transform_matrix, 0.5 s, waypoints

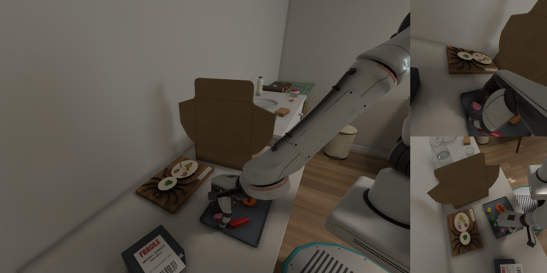R 411 438 30, 5 14 -99, 93 -37 0, 22, tips 21 36 177, 21 97 178, 9 62 106, -14 57 94, -30 56 84. Camera 86 725 549, 71 -53 -46, -61 -79 -3
matrix: 0.362 0.931 0.054 0.411 0.920 -0.366 0.142 0.438 0.152 -0.002 -0.988 0.030; gripper: 0.022; thumb: 0.021 0.036 0.177; index: 0.021 0.097 0.178; middle: 0.009 0.062 0.106; ring: -0.014 0.057 0.094; little: -0.030 0.056 0.084

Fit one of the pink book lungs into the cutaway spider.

matrix: 0.362 0.931 0.056 0.411 0.920 -0.366 0.142 0.438 0.153 0.000 -0.988 0.030; gripper: 0.011; thumb: 0.021 0.045 0.177; index: 0.021 0.089 0.178
